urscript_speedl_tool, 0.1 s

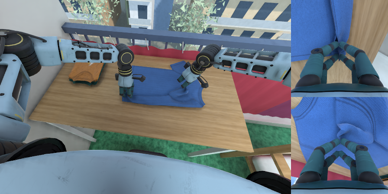R 206 516 383, -12 98 17, -83 0 -57, 0, tips 18 -5 132, 19 9 133, -19 3 133, -19 -6 132. L -95 530 318, -4 96 -26, -13 -26 -96, 0, tips 18 6 132, 19 -9 133, -19 -8 133, -19 6 132. Base. Head 8 60. Camera 563, 0 87 50, 100 0 0

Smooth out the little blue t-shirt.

speedl(in_tool([-0.021, -0.026, 0.035, 0.01, -0.04, 0.01]), a=5) # right
rq_move(255) # right
set_thumb([0.000, 0.000, 0.000]) # right
set_index([0.000, 0.000, 0.000]) # right
set_middle([0.000, 0.000, 0.000]) # right
set_ring([0.000, 0.000, 0.000]) # right
speedl(in_tool([-0.003, -0.022, 0.008, -0.17, -0.03, -0.02]), a=5) # left
rq_move(255) # left
set_thumb([0.000, 0.000, 0.000]) # left
set_index([0.000, 0.000, 0.000]) # left
set_middle([0.000, 0.000, 0.000]) # left
set_ring([0.000, 0.000, 0.000]) # left
set_base([0.000, 0.000, 0.00])
set_head([0.00, 0.00])
